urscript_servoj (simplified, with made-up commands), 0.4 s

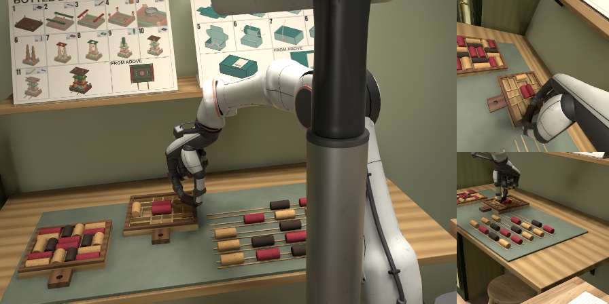R joints -11 16 91 1 51 -37, 677 177 95, -9 -1 -100, 89 45 -9, 28, tips 21 33 176, 22 101 178, 9 64 89, -15 61 79, -31 59 72. Torso joints 425. Base. Camera -401 340 629, 90 -23 -36, -27 -96 -6
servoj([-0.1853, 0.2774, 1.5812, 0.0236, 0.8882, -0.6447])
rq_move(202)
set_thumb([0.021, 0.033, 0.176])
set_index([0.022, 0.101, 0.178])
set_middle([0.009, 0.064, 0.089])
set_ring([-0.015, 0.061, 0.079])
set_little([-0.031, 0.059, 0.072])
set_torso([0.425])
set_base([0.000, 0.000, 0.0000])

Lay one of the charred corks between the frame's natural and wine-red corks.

servoj([-0.3278, 0.4067, 1.3984, -0.3519, 0.9295, -0.0169])
rq_move(231)
set_thumb([0.022, 0.042, 0.175])
set_index([0.022, 0.092, 0.176])
set_ring([-0.014, 0.061, 0.080])
set_little([-0.030, 0.059, 0.073])
set_base([0.000, 0.000, 0.0002])
